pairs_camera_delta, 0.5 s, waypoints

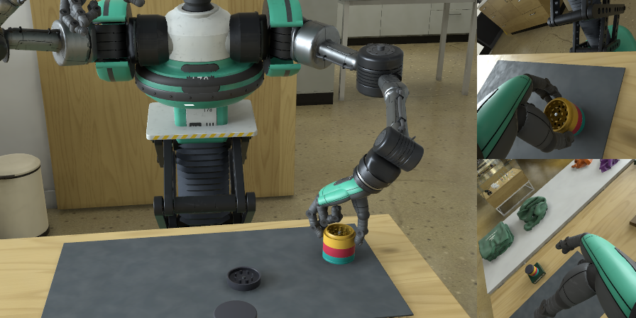R -214 -245 1001, 70 66 -27, -67 47 -57, 96, tips 15 -12 123, 24 105 124, 6 106 125, -10 40 66, -22 39 60. L 190 140 1124, 2 93 37, 82 19 -54, 56, tips 17 -10 124, 24 -82 125, 4 -82 125, -10 -43 56, -22 -42 51. Camera 590, -1 -93 -36

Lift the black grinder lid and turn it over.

R: position x=+0 y=+0 z=+0 thumb thumb_x=+0 thumb_y=+0 thumb_z=+0 index index_x=+0 index_y=+0 index_z=+0 middle middle_x=-1 middle_y=+0 middle_z=+0 ring ring_x=+0 ring_y=+0 ring_z=+0 little little_x=+0 little_y=+0 little_z=+0 | L: position x=-2 y=-9 z=-2 rotation rx=-0.7 ry=-45.8 rz=-18.0 grip=+24 thumb thumb_x=-1 thumb_y=+12 thumb_z=+0 index index_x=+0 index_y=-13 index_z=+0 middle middle_x=+1 middle_y=-14 middle_z=+0 ring ring_x=+0 ring_y=+3 ring_z=+8 little little_x=+0 little_y=+2 little_z=+5
